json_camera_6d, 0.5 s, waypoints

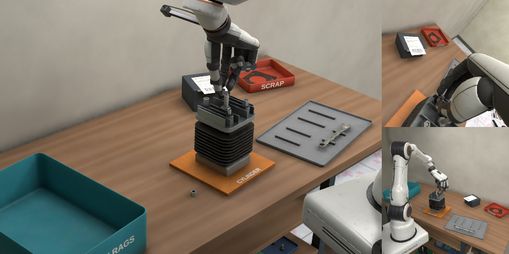R 79 -108 1597, -3 88 48, 55 -39 74, 13, tips 21 49 176, 34 84 178, 9 84 178, -14 58 93, -30 56 84. Base. Camera 904, 2 -87 -49
{"arm": {"position": [0.079, -0.108, 1.597], "rotation": [-0.834, -0.286, 0.471, 0.551, -0.386, 0.740], "gripper": 0.013, "thumb": [0.021, 0.049, 0.176], "index": [0.034, 0.084, 0.178], "middle": [0.009, 0.084, 0.178], "ring": [-0.014, 0.058, 0.093], "little": [-0.030, 0.056, 0.084]}, "base": [0.000, 0.000, 0.000]}

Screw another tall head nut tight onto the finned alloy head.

{"arm": {"position": [0.082, -0.106, 1.597], "rotation": [-0.957, 0.114, -0.267, -0.289, -0.476, 0.831], "gripper": 0.012, "thumb": [0.021, 0.051, 0.177], "index": [0.034, 0.081, 0.178], "middle": [0.009, 0.082, 0.178], "ring": [-0.014, 0.057, 0.093], "little": [-0.030, 0.056, 0.085]}, "base": [0.000, 0.000, 0.000]}
